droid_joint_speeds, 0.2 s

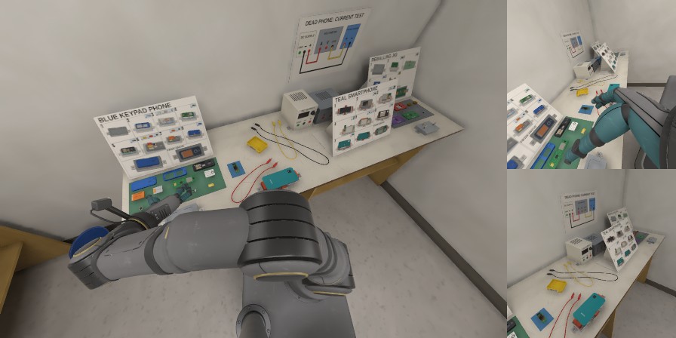R joints -85 22 6 97 122 -89 18, 242 400 295, 74 39 -55, 40 -91 -12, 81, tips 13 -10 103, 18 89 104, 3 90 105. Torso joints 575. Base. Camera 10 161 736, 57 0 -82, 0 -100 0

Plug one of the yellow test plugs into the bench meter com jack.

[0.00, -0.01, 0.00, 0.01, 0.00, 0.01, 0.00, 0.00, 0.000, 0.000, 0.000, 0.000, 0.000, 0.000, 0.000, 0.000, 0.000, 0.000, 0.039, -0.078, 0.07]
